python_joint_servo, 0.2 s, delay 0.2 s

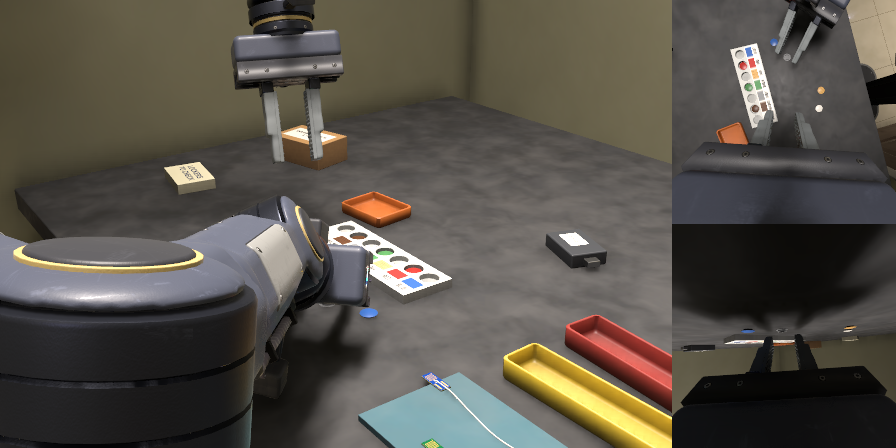R joints 53 68 61 120 62 -16 28, 485 -57 23, 47 70 -53, -83 56 0, 30. L joints -14 38 -9 86 12 61 82, 509 80 111, -7 -41 -91, -99 16 1, 30. Torso joints 453. Camera 237 -725 393, 33 85 -40, 93 -38 -3
right.servo_j([0.930, 1.188, 1.067, 2.101, 1.077, -0.284, 0.484])
right.gripper.move(0.030)
left.servo_j([-0.242, 0.667, -0.155, 1.495, 0.206, 1.057, 1.434])
left.gripper.move(0.030)
torso.move(0.453)

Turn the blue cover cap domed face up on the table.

right.servo_j([0.952, 1.188, 1.059, 2.103, 1.071, -0.253, 0.471])
